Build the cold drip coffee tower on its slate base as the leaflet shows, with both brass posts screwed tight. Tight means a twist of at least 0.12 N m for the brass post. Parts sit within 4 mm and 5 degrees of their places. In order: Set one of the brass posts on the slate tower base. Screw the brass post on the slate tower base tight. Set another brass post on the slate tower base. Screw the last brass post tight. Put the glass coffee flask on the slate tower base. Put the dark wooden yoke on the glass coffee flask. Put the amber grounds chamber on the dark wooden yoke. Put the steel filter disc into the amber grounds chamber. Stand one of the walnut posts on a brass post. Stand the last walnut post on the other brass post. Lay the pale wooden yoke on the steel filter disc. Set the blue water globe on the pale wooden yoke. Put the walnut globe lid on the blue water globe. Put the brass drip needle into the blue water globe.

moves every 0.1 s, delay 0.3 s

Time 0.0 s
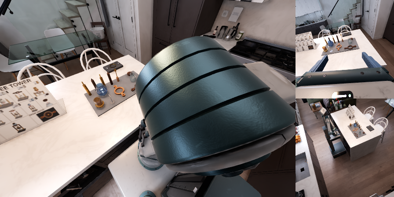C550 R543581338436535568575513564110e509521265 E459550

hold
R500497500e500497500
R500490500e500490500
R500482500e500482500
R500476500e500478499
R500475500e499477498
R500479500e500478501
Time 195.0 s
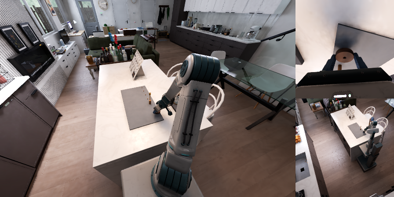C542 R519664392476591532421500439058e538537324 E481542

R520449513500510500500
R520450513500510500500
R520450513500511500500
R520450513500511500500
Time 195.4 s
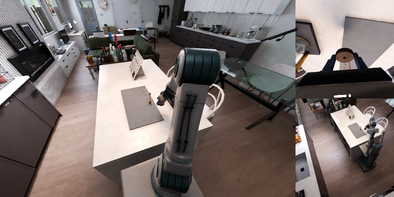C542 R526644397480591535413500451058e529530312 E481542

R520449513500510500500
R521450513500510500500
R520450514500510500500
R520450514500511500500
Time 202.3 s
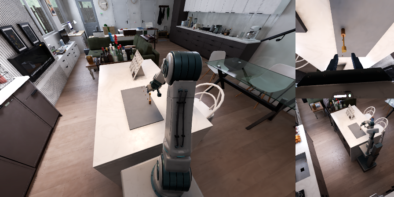C542 R504639423477584550410500457042e524535323 E481542

hold
R500500500
R500500500500500500460
R500500500500500500460
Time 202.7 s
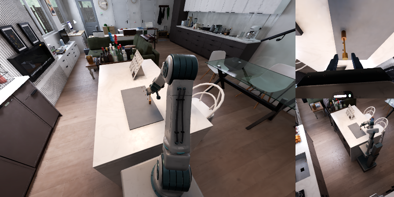C542 R503646425477584550410500457042e525539329 E481542

R500500500500500500470
hold
hold
hold
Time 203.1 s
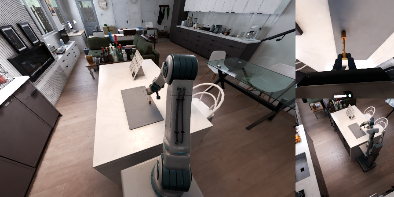C542 R503646425477584550410500457017e525539329 E481542

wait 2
R500487500
R500473500
R500465500500500500500
R500465499
R505463500500502500500
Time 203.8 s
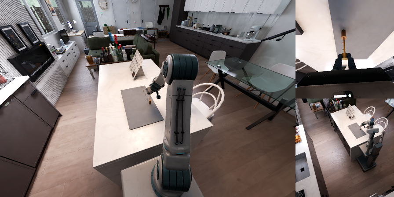C542 R504643425477584550410500457017e525538328 E481542

R511460500500503500500
R518456500500505500500
R525453501500507500500
R527450501500508500500
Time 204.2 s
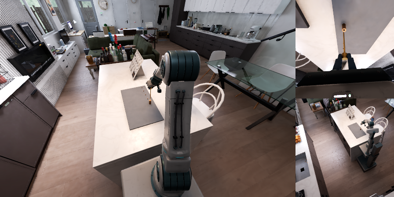C542 R505628425477584550409500458017e522534320 E481542

R527450500500507500500
R527450500500507500500
R527451500500508500500
R527450501500508500500
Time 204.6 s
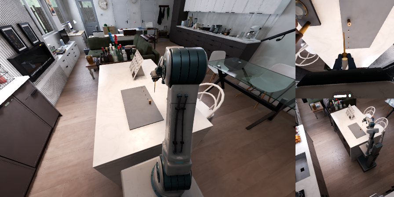C542 R515608425482584552405500467017e521530312 E481542

R527451501500508500500
R527451501500507500500
R527451500500507500500
R527451500500508500500
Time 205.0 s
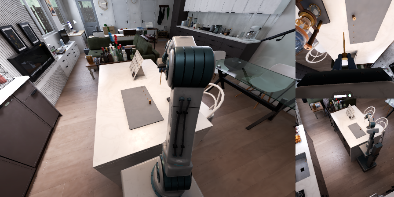C542 R526588425488584553403500478017e522527307 E481542

R528451501500508500500
R530453501500509500500
R533455501501510500500
R537459501501509500500
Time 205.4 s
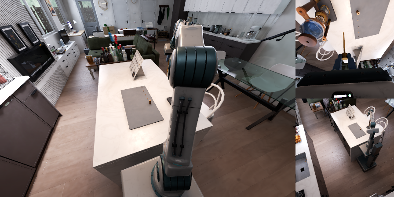C542 R537567426494584554401500488017e524528307 E481542

R542466501500507500500
R547480502500507500500
R548494502500507500500
R538505501500505500500
